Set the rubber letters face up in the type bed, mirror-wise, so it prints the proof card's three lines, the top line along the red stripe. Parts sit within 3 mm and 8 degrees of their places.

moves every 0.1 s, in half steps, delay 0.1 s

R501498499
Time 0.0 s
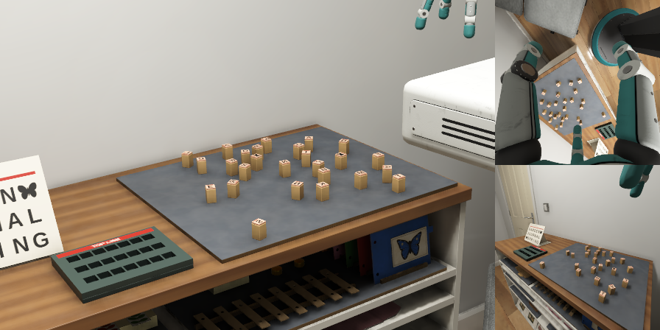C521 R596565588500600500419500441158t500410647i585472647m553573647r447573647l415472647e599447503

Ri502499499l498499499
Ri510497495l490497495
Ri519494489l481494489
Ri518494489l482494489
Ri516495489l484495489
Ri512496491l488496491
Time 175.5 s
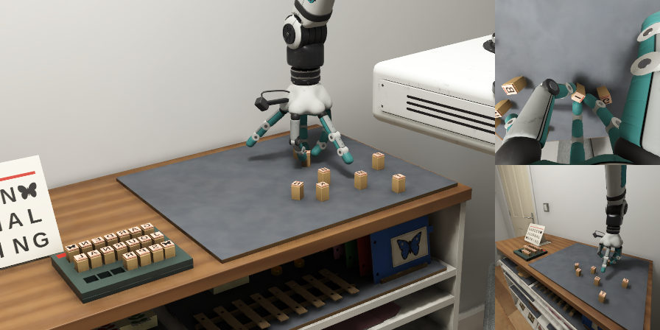C521 R524637623500600500553500585018t500484647i613463629m510515647r490514647l389464631e555491572

Rt500501499i499500501m499499499r501499499l499500499
Ri498501502
R501496499i497501503l500501500
R501476499
R501456499
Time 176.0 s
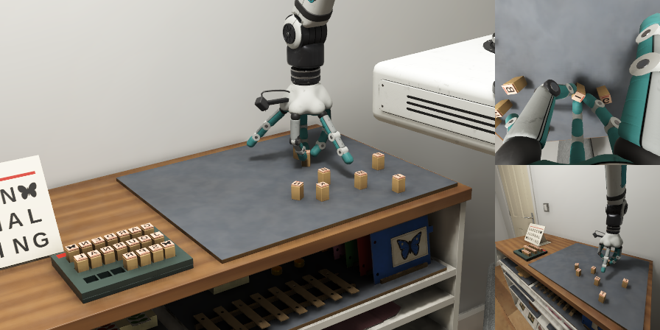C521 R524636623500600500553500585018t500484647i611464631m510514647r490513647l390465632e556489571

R500450494
R495456486500498500500i499500501l498499498
R475462464500488500500
R454466439500472500500
R442468425500452500500i501500499
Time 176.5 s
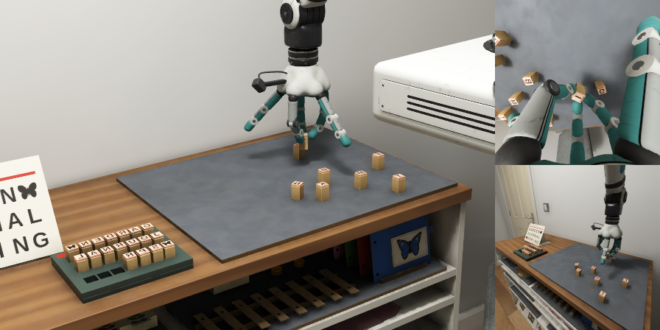C521 R521625617500600500547500588018t500484647i610464632m510514647r490513647l392465634e555480564

R441472424500434500500i501500499
R446476427500424500500
R450480431497422500500i499500501
R452484436497424500500
R452486436500424500500
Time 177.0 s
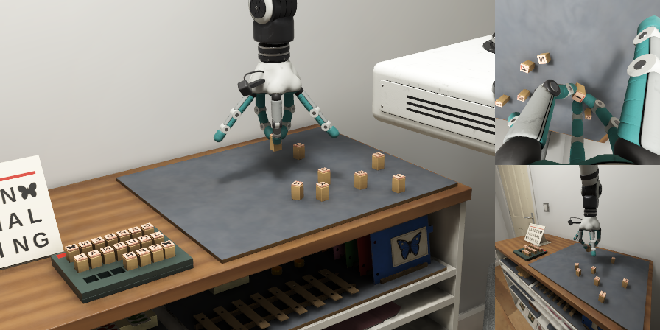C521 R506619598500600500485500599018t500484647i611464631m510514647r490513647l392465634e548474552

R453486434500422500500i500500499
R452486433499422501500
R453488434499424501500
R453488434499424501500
R452490433500424500500m500498499
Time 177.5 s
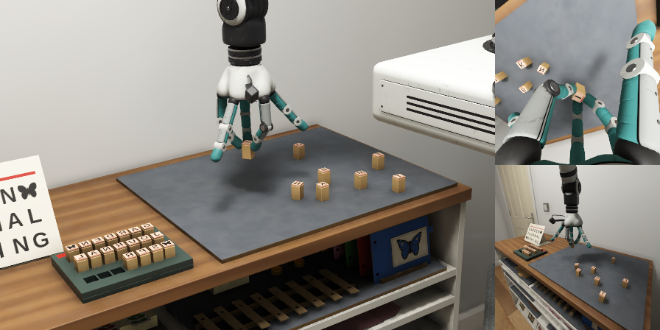C521 R492616580500600500424500565018t500484647i607465635m510514647r490513647l392465634e542472542

R450492434500422500500
R450496434500422500500
R452496433499424501500
R452498433499424501500
R452498433499424501500m499499500
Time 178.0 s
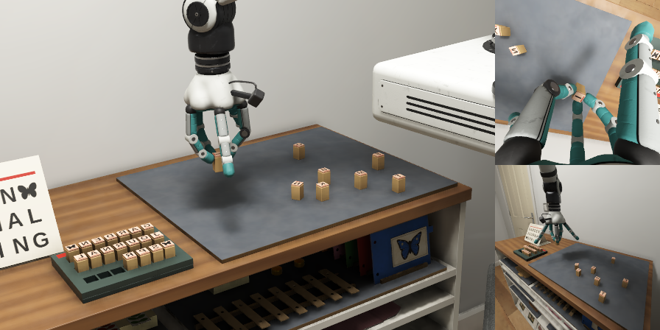C521 R480615564500600500400500506018t500484647i606465635m511514647r490513647l392465634e537472534

R452500433500422500500
R453502434500422500500
R452504436500424500500m498499499
R450504434499424501500
R452506433499422501500
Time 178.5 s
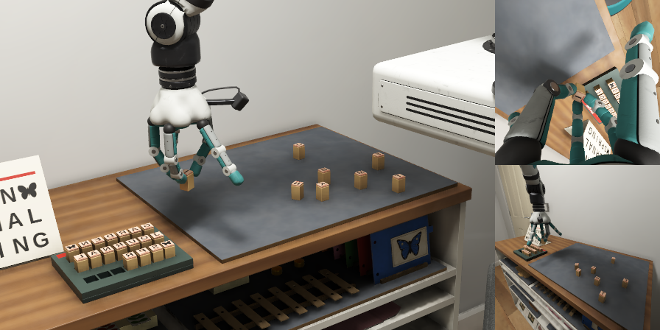C521 R465615544500600500426501433018t500484647i606465635m510514647r490513647l392465634e529477524

R453510434500422500500
R452510433500424500500
R452514433499424501500
R448518428499430501500
R444522424499440501500
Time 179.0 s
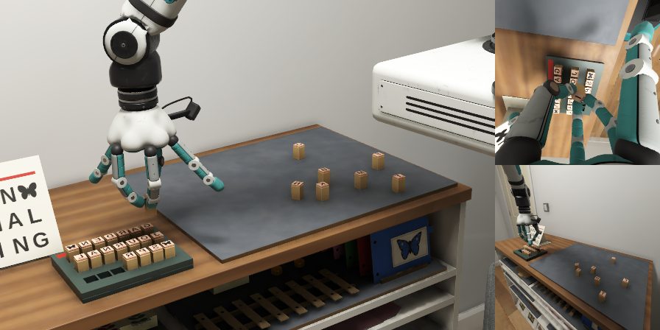C521 R453619528501600500481500402017t500484647i606465635m510514647r490513647l392465634e523482516

R452524433499460501500
R464524449500480503500
R483524472m499498499
R496522490500498500500
R501514499
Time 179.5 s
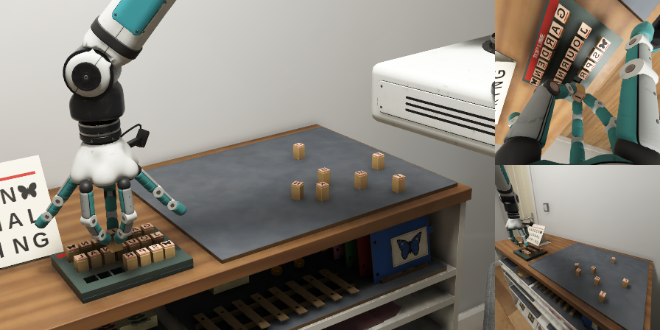C521 R442626513500600500513500401017t500484647i606465635m510514647r490513647l392465634e516492509

hold
hold
hold
R504510504500504503500
R504522504
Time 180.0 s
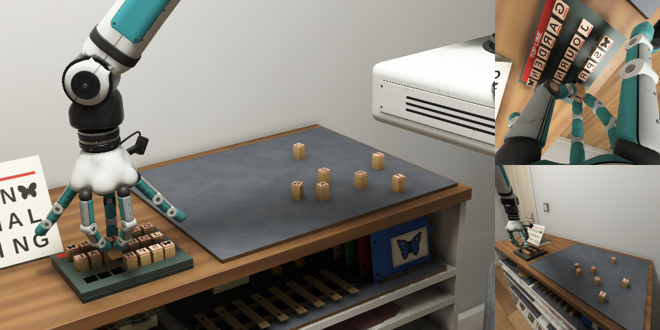C521 R441628513500600500513500401017t500484647i606465635m510514647r490513647l392465634e515494509

R504526504500504500500
R503522500
R503518500
R503516500
R503514500
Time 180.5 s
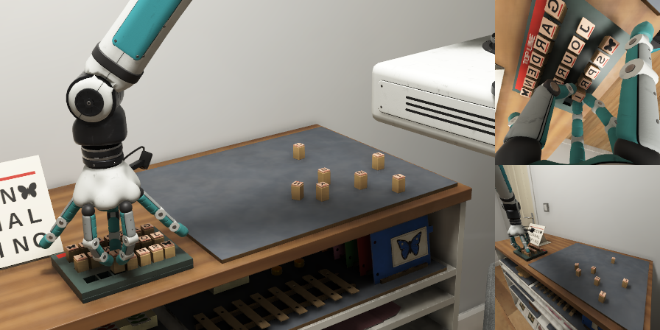C521 R442635513500600500511500401017t500484647i606465635m510514647r490513647l392465634e513499509

R501512499
hold
hold
R503498500
hold
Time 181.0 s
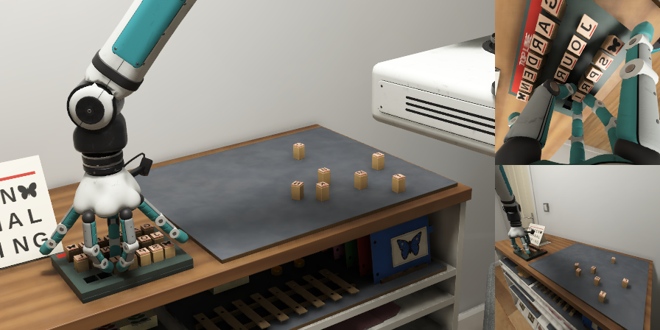C521 R442637513500600500511500401017t500484647i606465635m510514647r490513647l392465634e513500509

Ri504499497m499499500l498499498
Rt500501500i501500499l499500499
R504496499t500499500i500499500m500501500r500501500l499500500
Ri499500500m501501500r499501500
R503496500t500498500i501500499
Ri501500499m501501500r499501500l500499500
R503496500t500496500i501500500m502503500r498503500
